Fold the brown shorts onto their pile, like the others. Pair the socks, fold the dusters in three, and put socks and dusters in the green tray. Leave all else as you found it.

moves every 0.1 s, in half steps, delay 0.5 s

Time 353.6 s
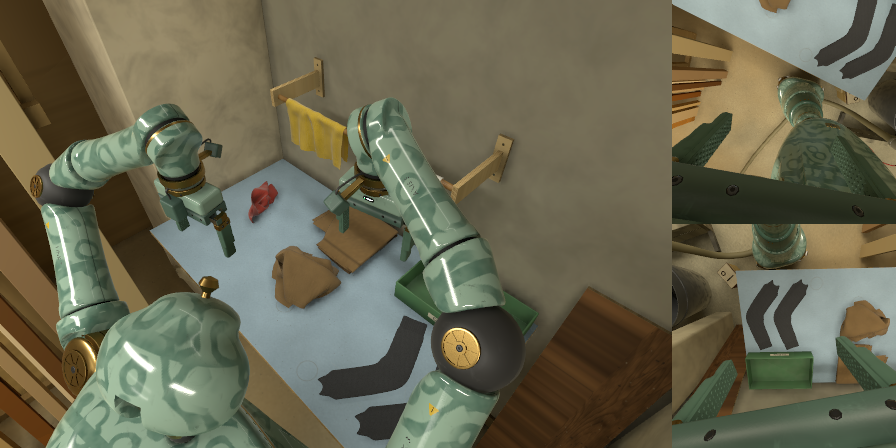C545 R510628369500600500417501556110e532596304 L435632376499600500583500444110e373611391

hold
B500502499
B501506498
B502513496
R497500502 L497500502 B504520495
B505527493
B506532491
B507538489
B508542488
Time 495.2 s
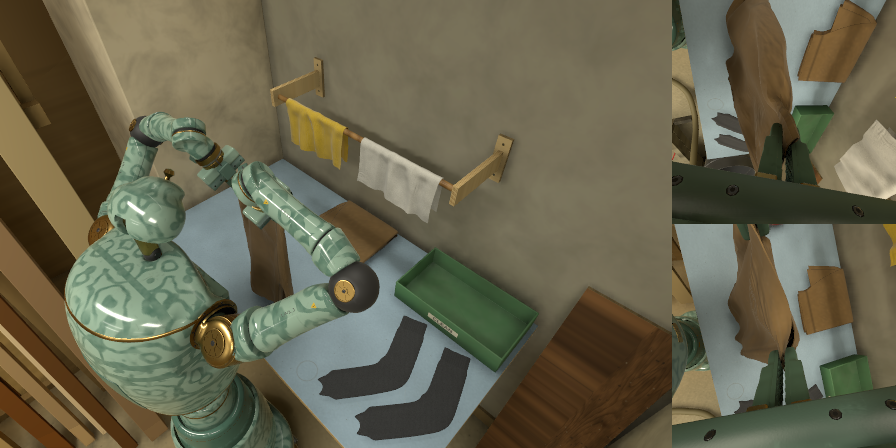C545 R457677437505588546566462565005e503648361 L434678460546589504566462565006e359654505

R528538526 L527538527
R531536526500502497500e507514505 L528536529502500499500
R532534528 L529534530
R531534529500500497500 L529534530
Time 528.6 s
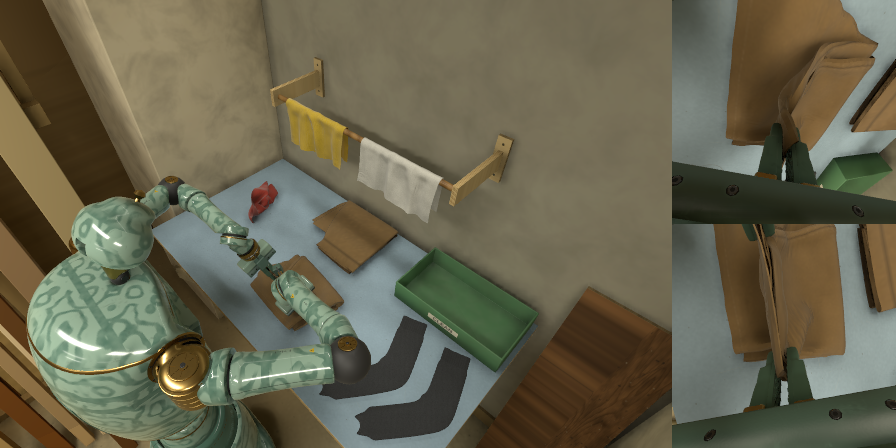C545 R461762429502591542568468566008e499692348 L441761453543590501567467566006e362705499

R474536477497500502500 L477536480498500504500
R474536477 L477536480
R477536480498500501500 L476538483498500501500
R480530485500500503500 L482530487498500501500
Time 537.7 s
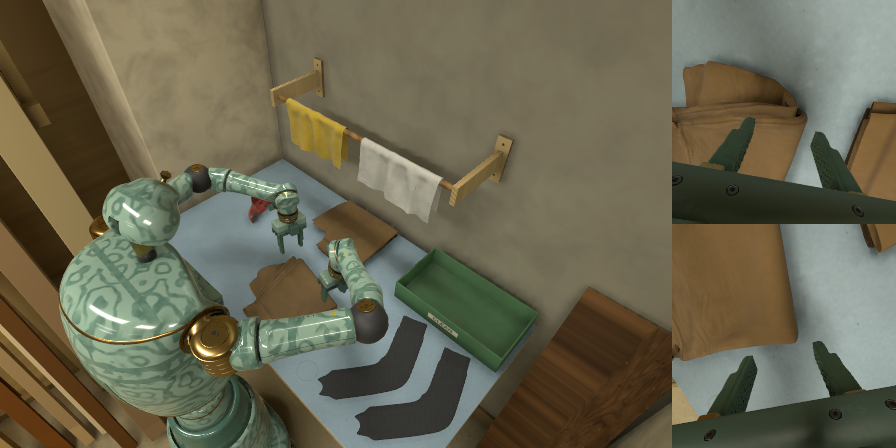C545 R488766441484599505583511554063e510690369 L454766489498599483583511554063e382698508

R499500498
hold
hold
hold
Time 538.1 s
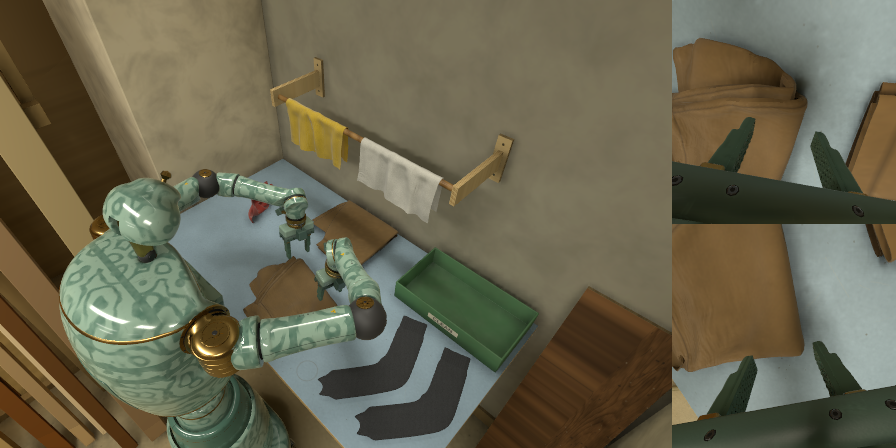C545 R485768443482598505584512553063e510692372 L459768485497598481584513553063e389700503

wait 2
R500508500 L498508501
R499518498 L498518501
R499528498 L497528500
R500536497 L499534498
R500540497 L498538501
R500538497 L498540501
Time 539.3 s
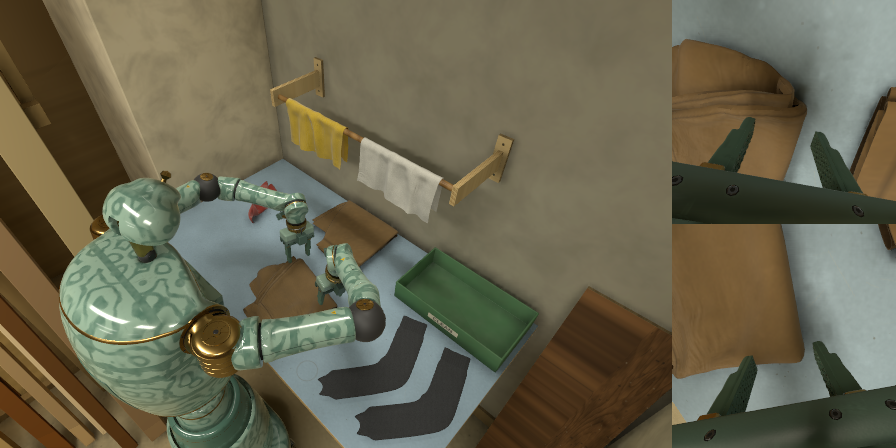C545 R485775443482598505584512553063e509695373 L458775486497598481584512553063e389703503

R500512497
hold
hold
hold
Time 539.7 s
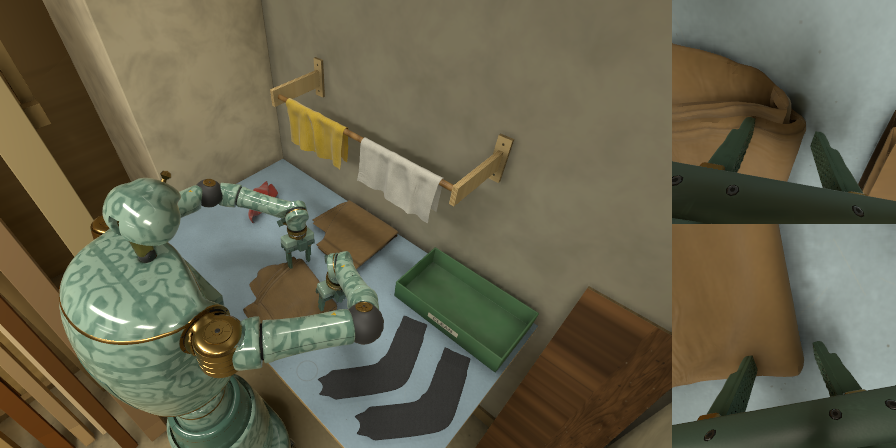C545 R485784443482598505584512553063e509701374 L458784486497598481584512553063e390709501

hold
hold
R498498501
hold
R500498500
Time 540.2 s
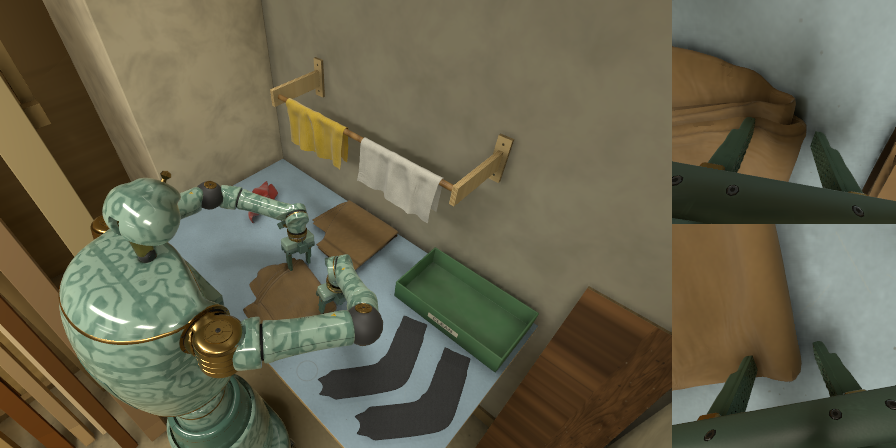C545 R485785442482598505584512553063e508702374 L458785486498598482584512553063e390710500

hold
hold
R500502500 L500504500
R500504500 L500506500
L499504498
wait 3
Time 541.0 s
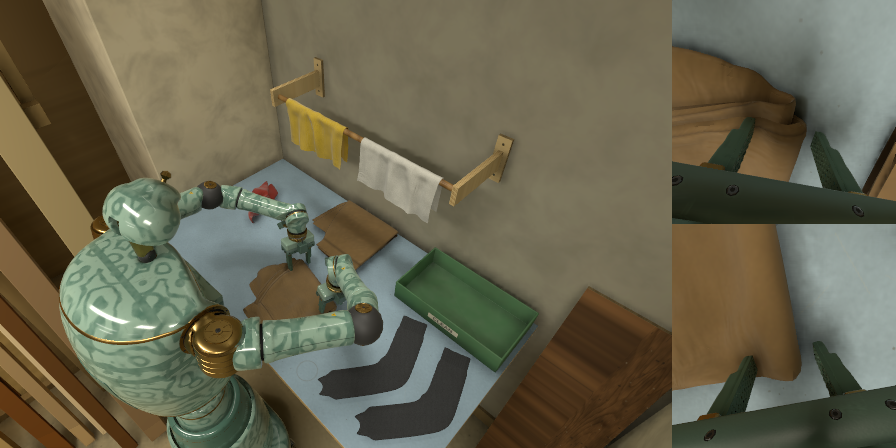C545 R485785443482598505584512553063e508702374 L458785486498598482584512553063e390710500

R499502498 L500502500
L500504500
L499504498
hold
hold
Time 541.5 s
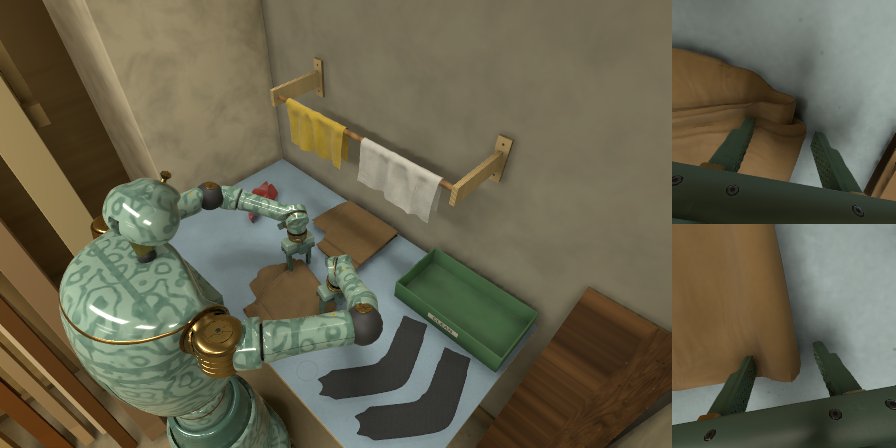C545 R485786443482598505584512553063e508702374 L458786486498598482584512553063e390710500

hold
hold
hold
R498502501 L500502500
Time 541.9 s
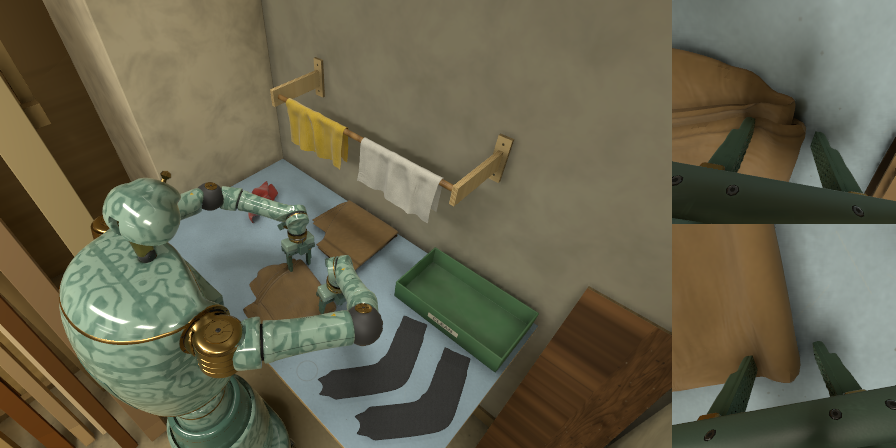C545 R485786443482598505584512553063e508702374 L458787486498598482584512553063e390711500

L500504500
hold
hold
hold
R500502500
hold
R499502498
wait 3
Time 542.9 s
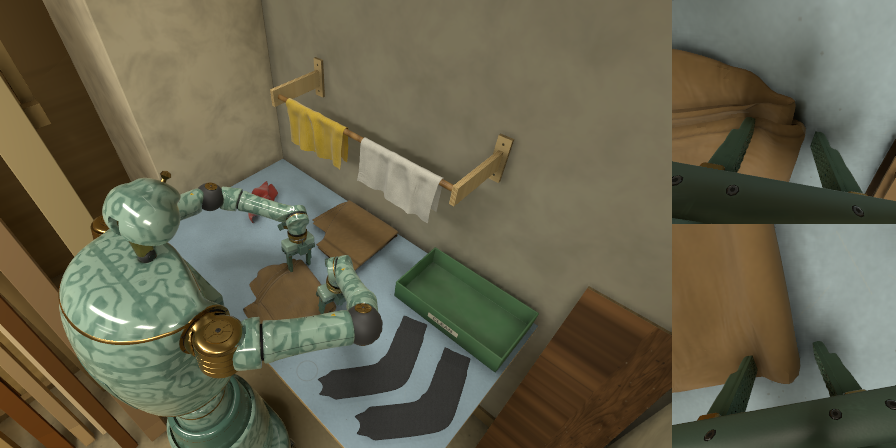C545 R485786443482598505584512553063e508703375 L458787486498598482584512553063e390711500

hold
R499500498500500500494 L496502498500500500494
R496500498500500500488 L495502497500500500488
R495500497 L493502495
R493498495500500500483 L495502497500500500495
R493498495 L493502495
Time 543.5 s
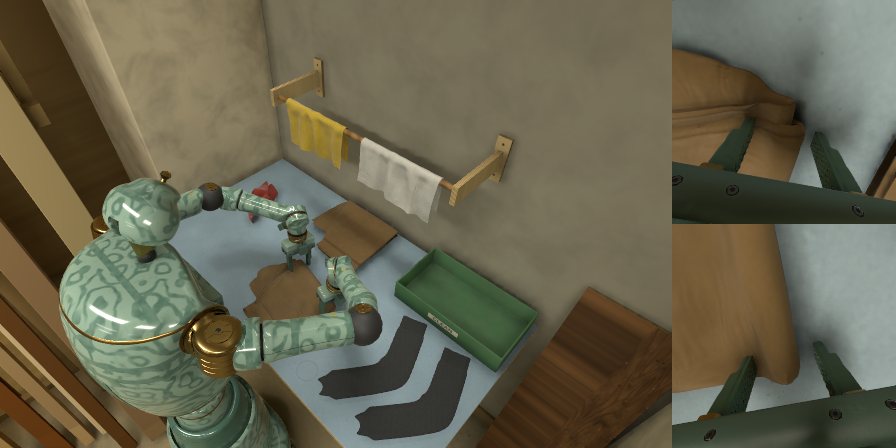C545 R485787443482598505584512553063e508703375 L458787486498598482584512553063e390711500

R495500497500500500494 L492502496500500500493
R495500497 L492502496
R493500498500500500493 L495502497500500500495
R493500498 L493502495
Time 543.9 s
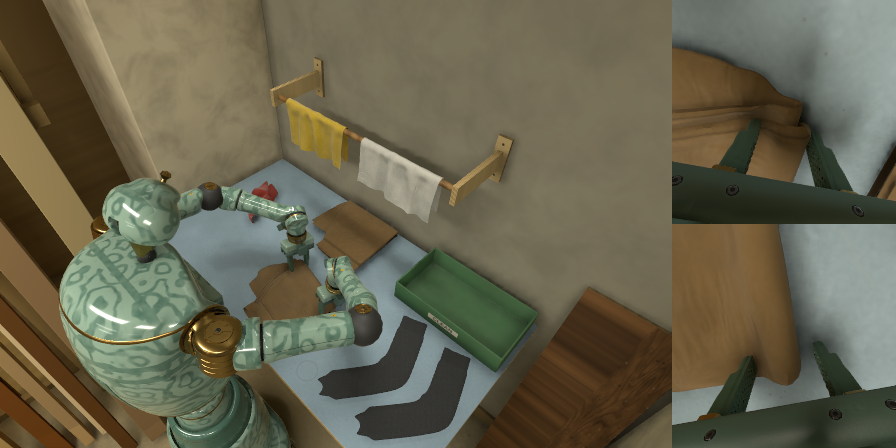C545 R485787442482598505584512553060e508703374 L457787485497598481584512553046e390711500

R493500495500500500495 L492502496502500499494
R493500495 L492502496
R495500497500500500494 L493504498500500500494
R495500497 L493504498
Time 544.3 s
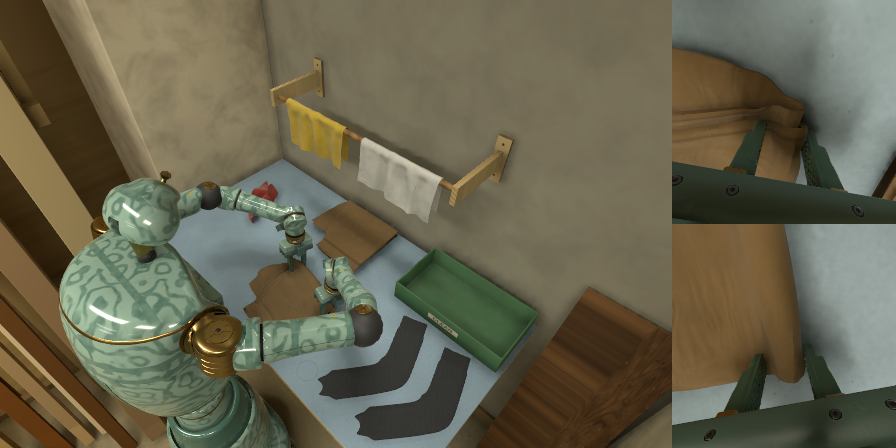C545 R483786441482598505584512553034e508703374 L456787485497598481584513553034e389711501

R493500495500500500494 L492504496500500500493
R493500495 L492504496
R493500495 L492504496
R496500498
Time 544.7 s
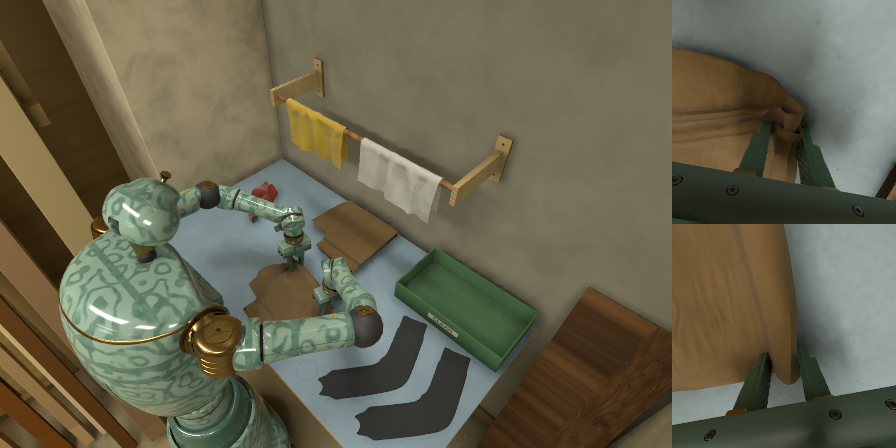C545 R482786441482598505584512553024e508703373 L455787484498598482584512553024e388711502

hold
hold
hold
R499500498500500500491 L497504500501500502491
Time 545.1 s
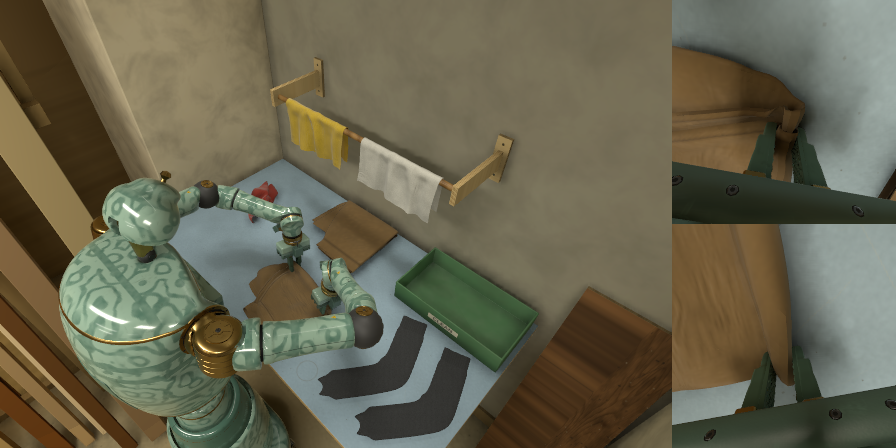C545 R481786440482598505584512553018e509703373 L454786483498598481584512553018e387711503

hold
L497506500
hold
R500502500500500500494 L497506500500500500493
R500502500499500498494 L497506500500500500493
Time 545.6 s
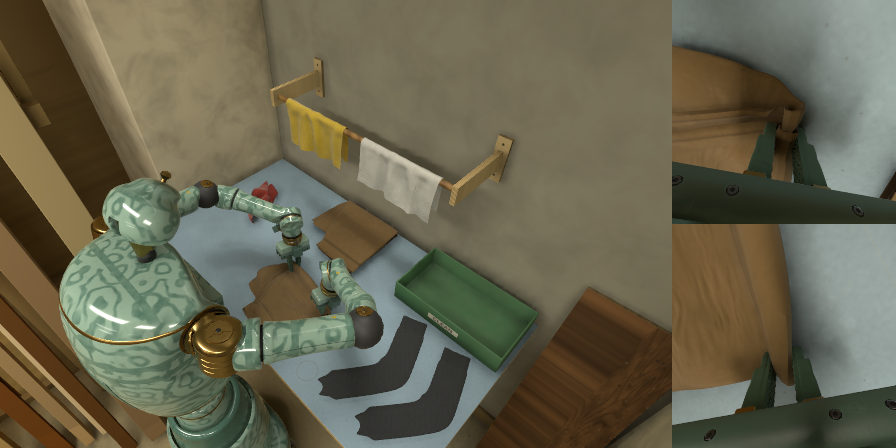C545 R481786440482598505584512553014e509703373 L454786483497598482584512553013e386711503

R500504500499500498495 L497508500500500500494
R502504499500500500495 L497508500500500500494
R500504497500500500495 L497506500500500500495
hold
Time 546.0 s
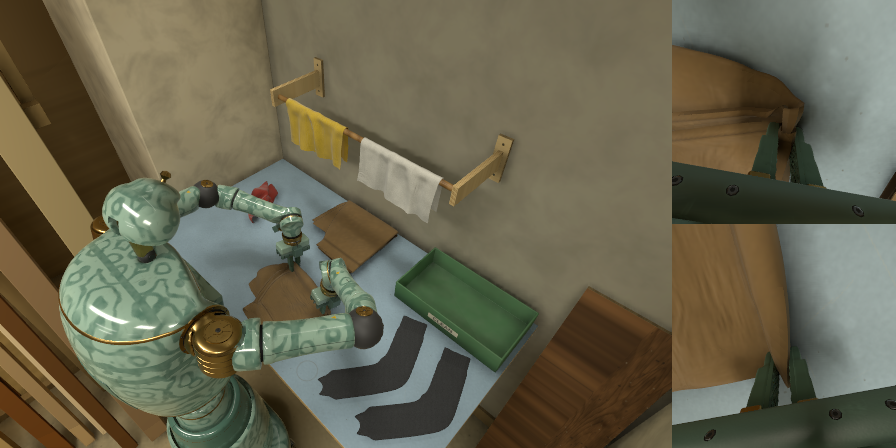C545 R481786440482598506584512553010e509703373 L454786483497598482584512553011e386710503

hold
hold
hold
hold
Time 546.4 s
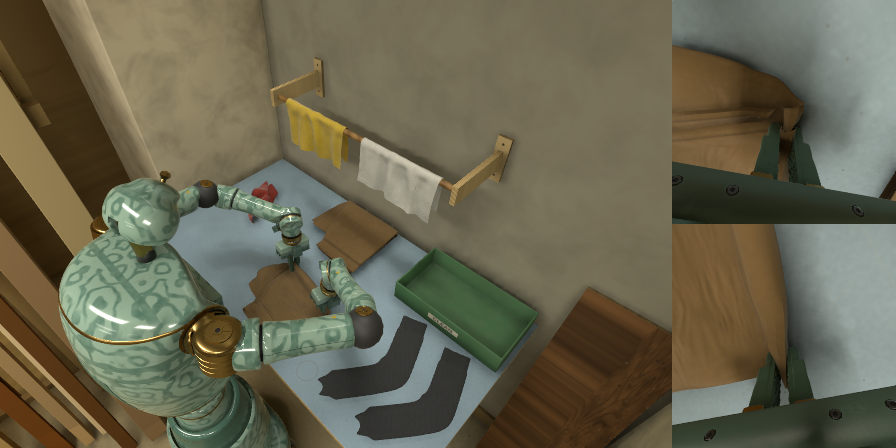C545 R481786440482598506584512553009e509703373 L454786483498598482584512553011e386711503

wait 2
R502494506502498496500 L499498506503498498500
R505484516504496492500 L498486514505496493500
R510472528507494489500 L499474524507494489500
R512464537509494485500 L500464528510494487500
R511462540509494485500 L502460532512494486500
R514464540510494484500 L504462530512494486500
R517468540512492486500 L505468532509492485500
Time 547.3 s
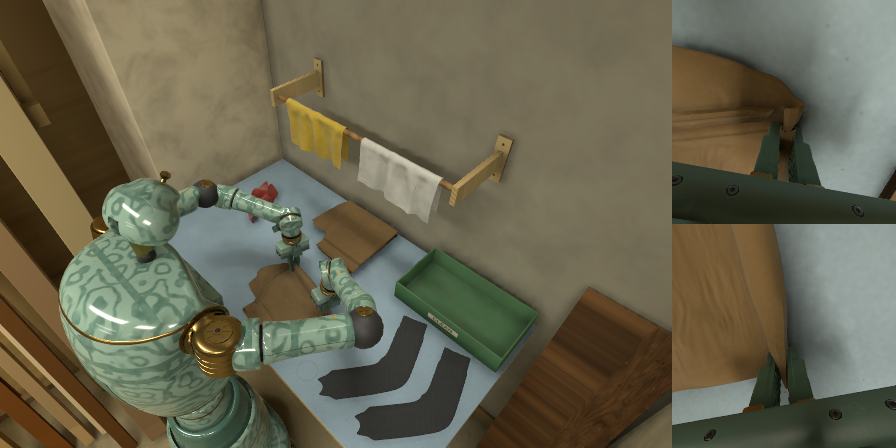C545 R481785441484598507584510554008e509702373 L454785484499598483584510554010e385710504

R517472540512492486500 L507472531509492485500
R518476542512492486500 L506476533512494486500
R519480543512494486500 L509480534512494486500
R519484543513494484500 L509484534512494486500
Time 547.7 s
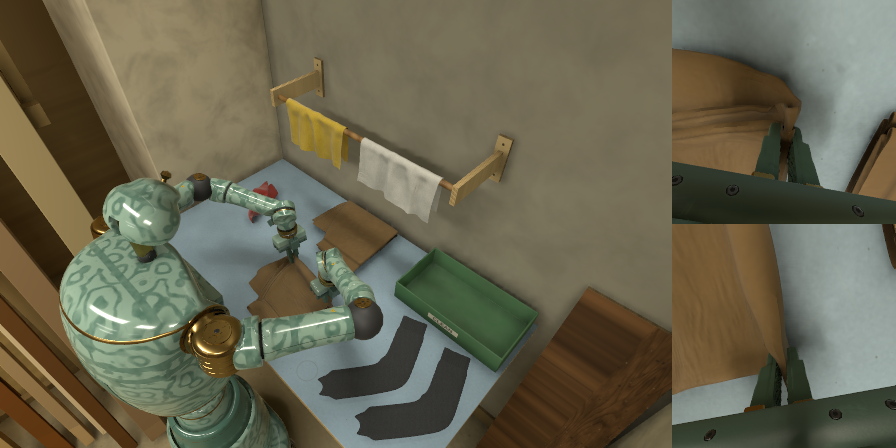C545 R483778448493599512581499558008e508697377 L454778490509599490581498558009e379705508

R522484544513494484500 L510484538513494484500
R525484547513494484500 L511484540513494484500
R526486548513494484500e492492522 L513486538513492484500
R526488548513494484500 L514490540513492484500
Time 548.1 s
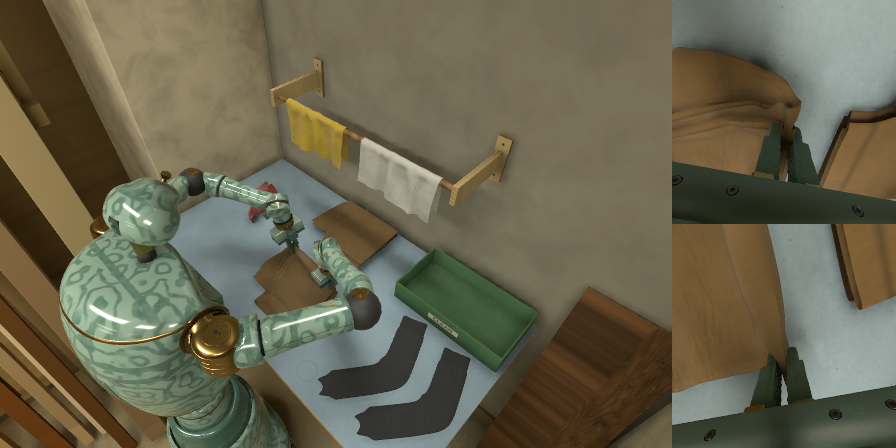C545 R487773456501598519578487561008e507695380 L455773496519598497578487561009e375703511

R527490547513494484500 L516492539514494486500
R528492544513494484500 L520492538514494486500
R530494540513494484500 L523494538513494484500
R531496539513496484500 L524496537512498486500
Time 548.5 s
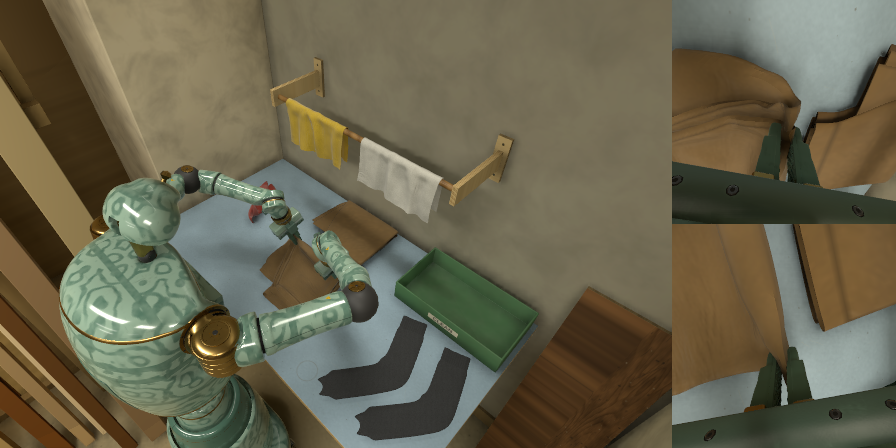C545 R492770467512595529572472563008e505693386 L458770505530595508572472563009e370703512

R533500538514498486500 L527498537513500487500
R534502537513500487500 L533500538514500486500
R536502533512500486500 L537502537514500486500
R538502531512500486500 L539504536513500487500
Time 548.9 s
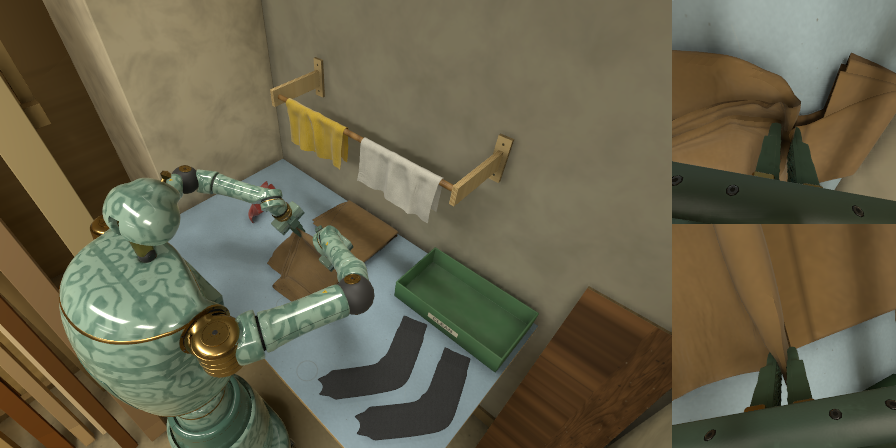C545 R497768476519591537566460563008e504694389 L461768512538591518566459563009e369703513

R538506528513500487500 L539506533513500487500
R532506523511500488500 L535504528511500488500
R522504515508502491500 L525504521508500491500
R513500507 L512502511
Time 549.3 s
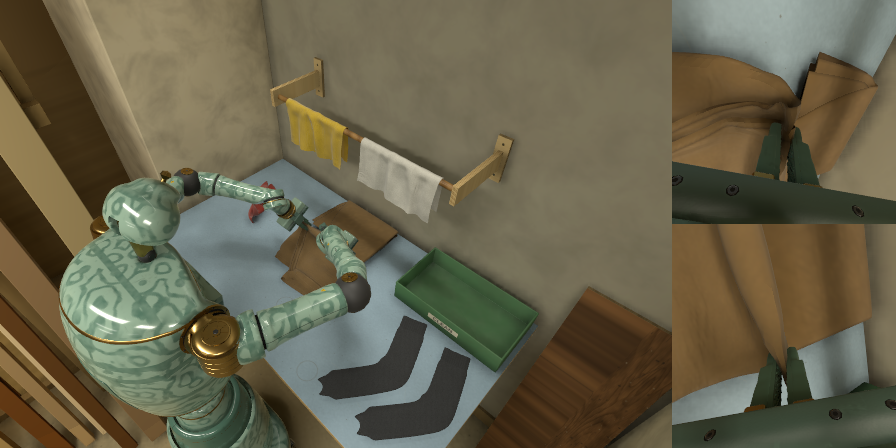C545 R505768486528584547560447559008e502697393 L468768521548583527560446559008e372706511

hold
L500496500
hold
hold
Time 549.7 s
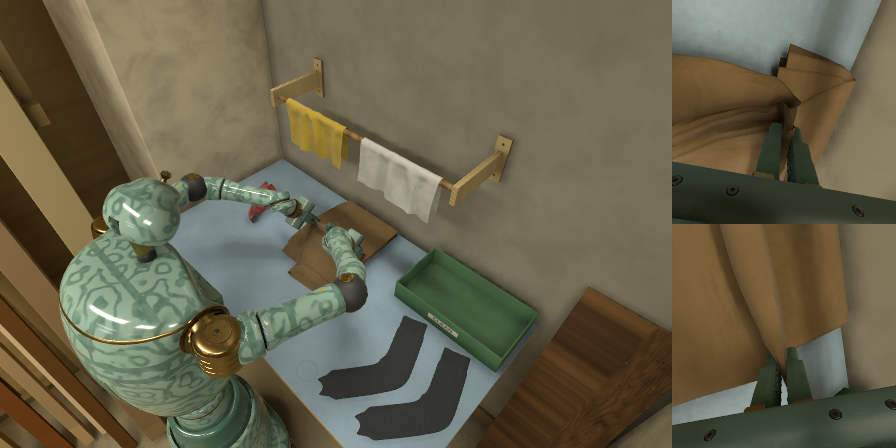C545 R512769492534577554555437555007e500701395 L476769528554577533556437554008e376710509

hold
B502500500
B506500500
B510500500
B514500500
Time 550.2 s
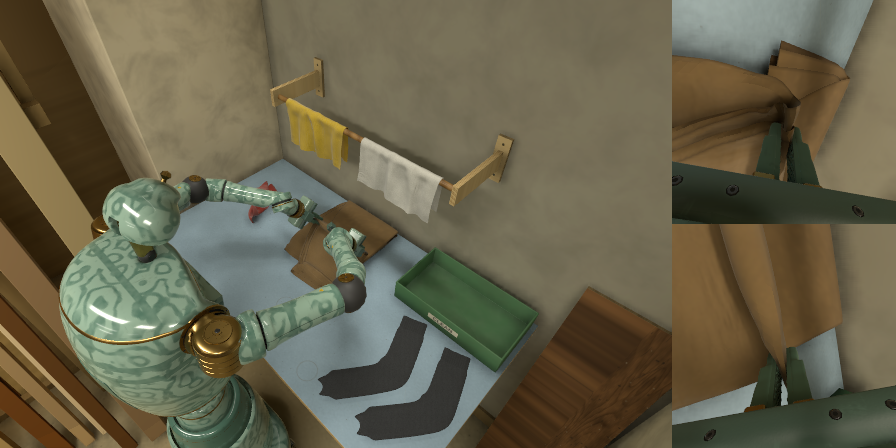C545 R513770493536576554555436554007e500701395 L477770529556576534555436553008e376710509

B517500500
B519500500
B520500500
B521500500
B521500500
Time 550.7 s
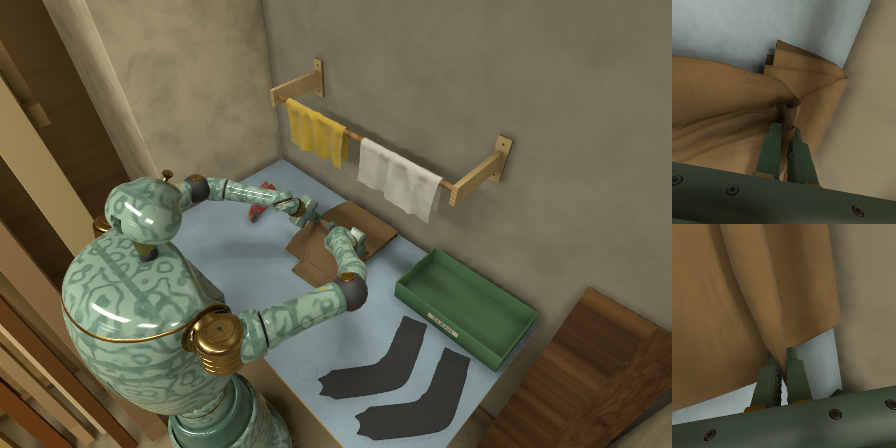C545 R514769494536576554555436554007e502701397 L479769530556576534555436553008e378710510

B520500500
B517500500
B514500500
B511500500
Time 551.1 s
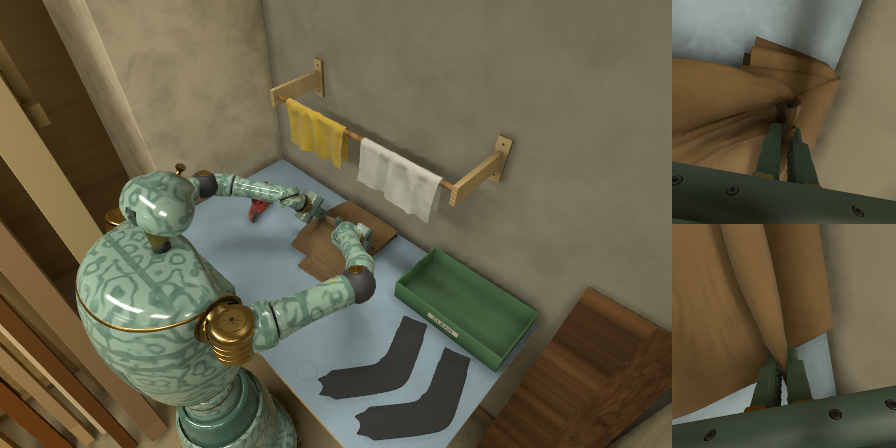C545 R520769500536576554555436554007e507701403 L484770536556576534555436553008e383710516

B507500500
hold
hold
hold
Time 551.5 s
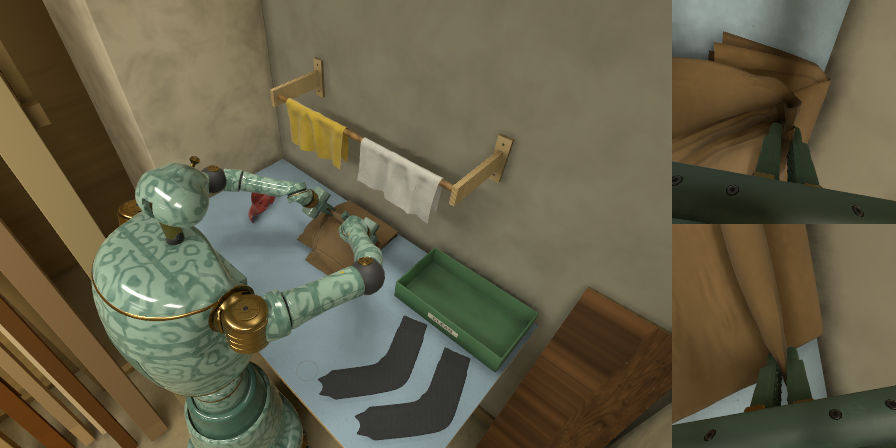C545 R525770506536576554555436554008e513701409 L490770542555576534555436554008e389710522

hold
R500500500 L500500500
hold
R504498502 L502498503
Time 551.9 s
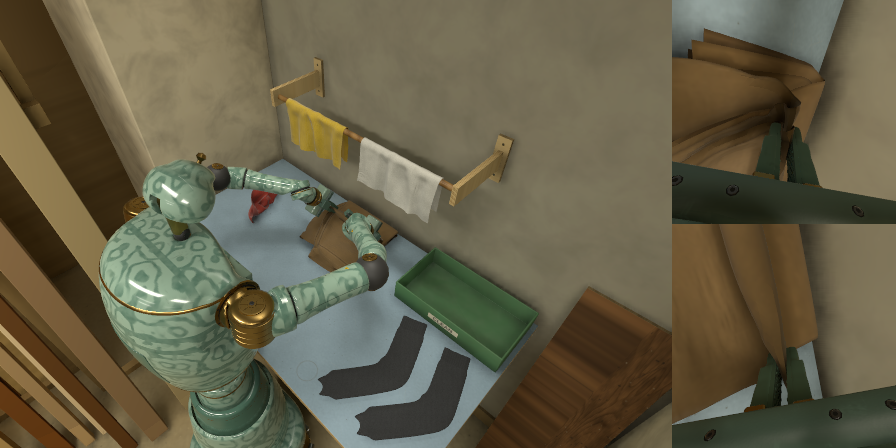C545 R528770508536576554555436554007e515701411 L492770545555576534555436554008e391710524

R509498508 L509498508
R516502513502500499500 L514500514502500499500
R521504517503500498500 L518502519
R522504518 L521504519503500498500
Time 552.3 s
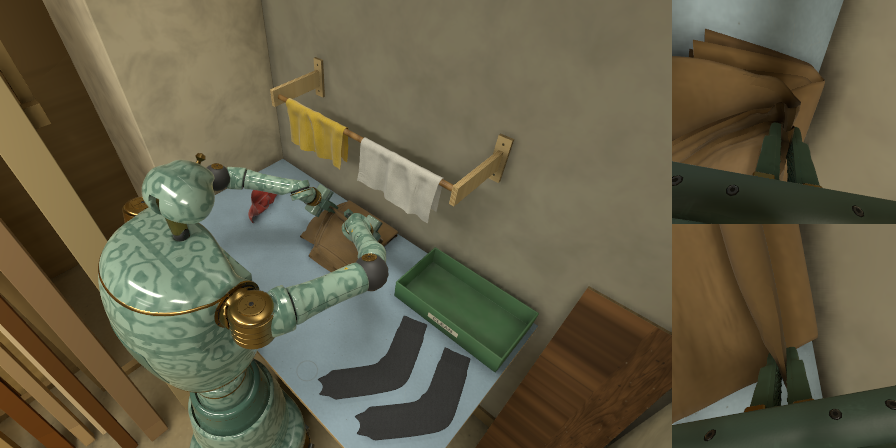C545 R528770508536576554555436554007e515701411 L492770545555576534555436553008e391710524

R521504517 L519506518
R518506516500500497500 L517508518502498499500
R520510515 L517508518
R518514516502500499500 L517512518
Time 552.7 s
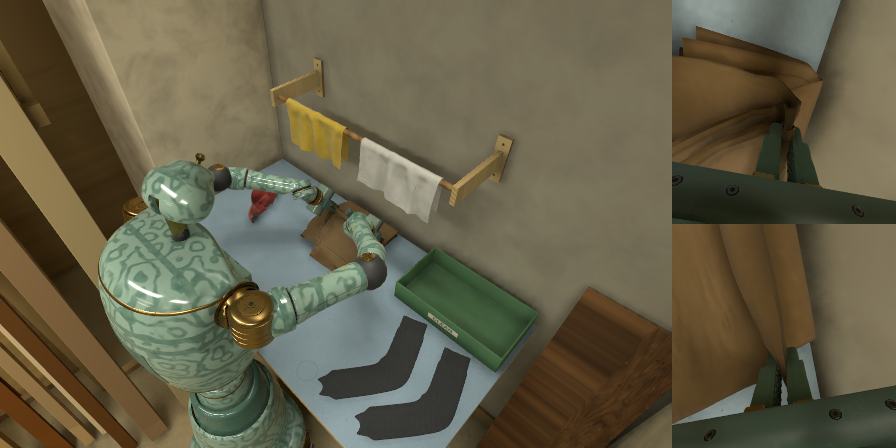C545 R529770510536576554555436554007e514702412 L494770546556576534555436553008e393710523

R518514516 L517514518
R514514512 L512512516
R511512507 L509510511
hold
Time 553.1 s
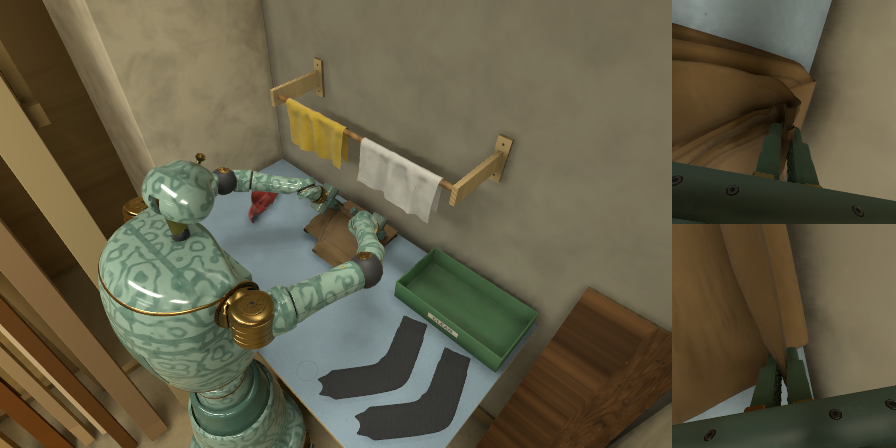C545 R533771514536575555554435553007e512704416 L498771550556575535554435553008e398712520

R503500500
hold
hold
hold
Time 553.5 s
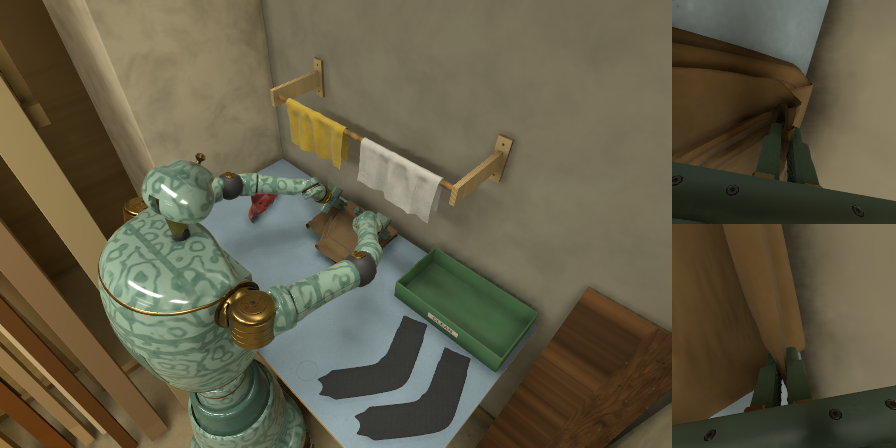C545 R537775518536575556554435553008e507708420 L502774554556575535554435553008e404714515

R502500499
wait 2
R503500500 L501502504
R505502503 L502502506
R507504505500500497500 L505504506502500499500
R509504505502500496507 L506502508503500498500
R509502505 L507502509
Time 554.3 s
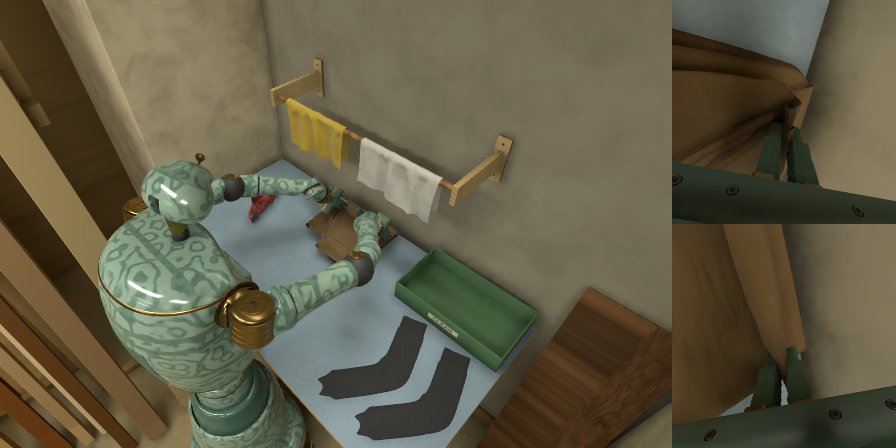C545 R538775518536575556554434553008e507708420 L502775554556575535554435553008e404714515

R509500505502502499510 L507500509503500500510
R508498507 L505498509
R505496506500500500507 L505494506500498500510
R504492505 L504494505
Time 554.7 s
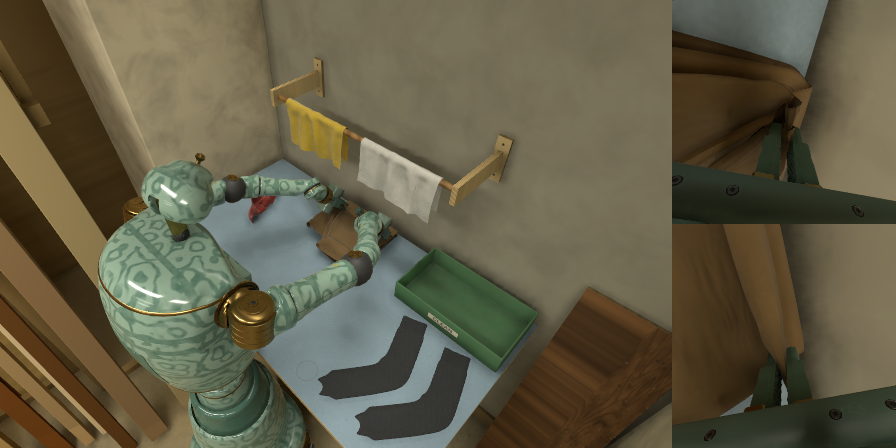C545 R538775519537574556553434553008e506709421 L503776555557574535554434553008e405715514

R502494503 L502496503500500500500
R502494503 L503496500
hold
L502498499
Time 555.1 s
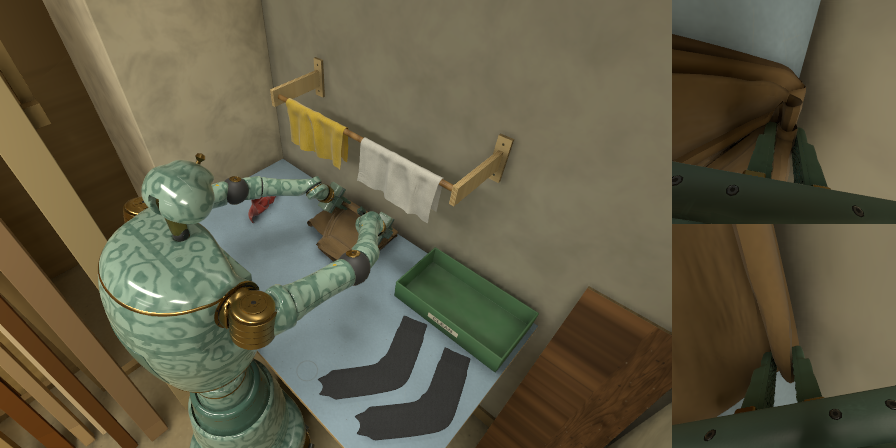C545 R540775520538573557553433552025e504710423 L505775557557574536553433552026e408715512

L500498500
hold
R498494501 L500496500
R501490502502500499500 L501490502502500499500
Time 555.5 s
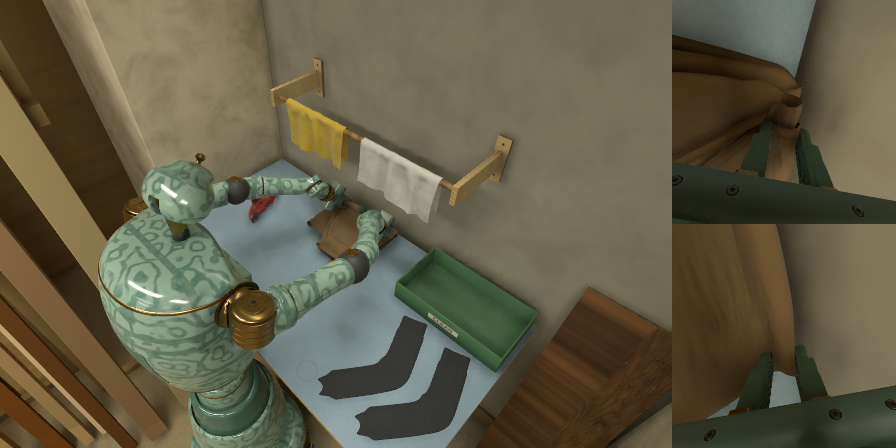C545 R541774521538574556553433552026e504710423 L505774557557574536553433552026e409715511

R504484502 L502484503503500498500
R504480502502500496500 L504480502503500498500
R504476505 L505478503503500498500
R504478505503500498500 L505478506503500498500
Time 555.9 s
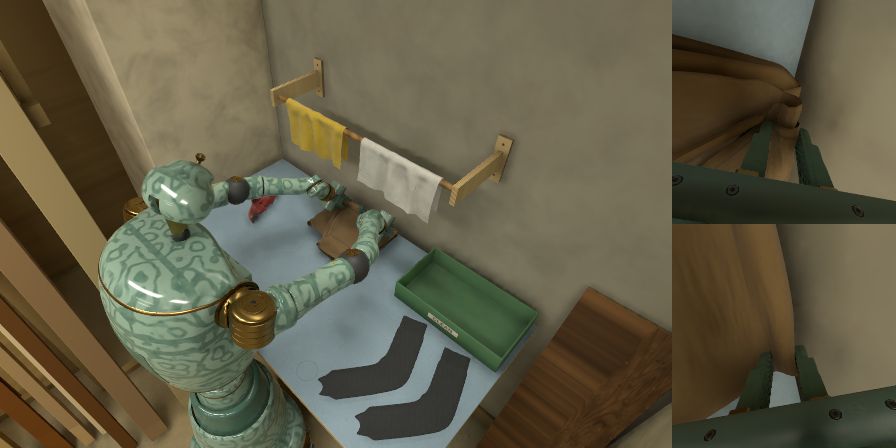C545 R541774521538574556553433552026e504710423 L505774557557574536553433552026e409715511

R505478506503500498500 L505478506502500496500
R507478505503500498500 L505478506502500496500
R506478508503500498500 L508478507503500498500
R508480507503500498500 L508478507503500498500
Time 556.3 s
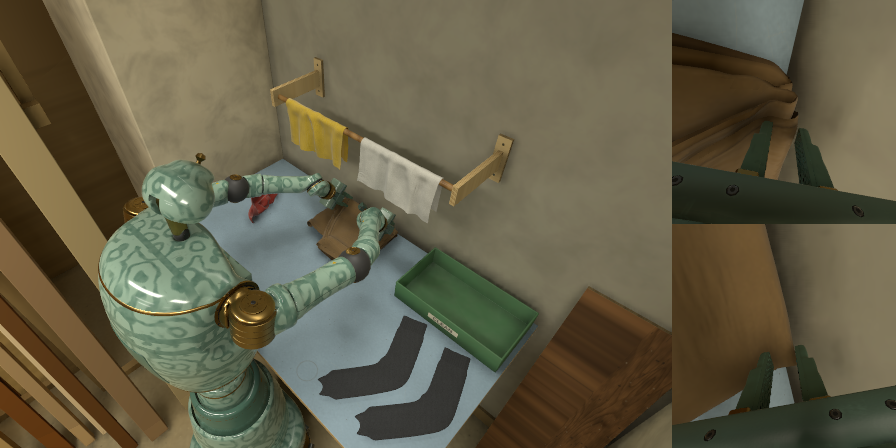C545 R542771522539572557552431551026e505708423 L506771558558572537552432551026e408713512

R507482505 L507482505
R505486503502500499500 L504486505502500499500
R502490503 L504490502
hold
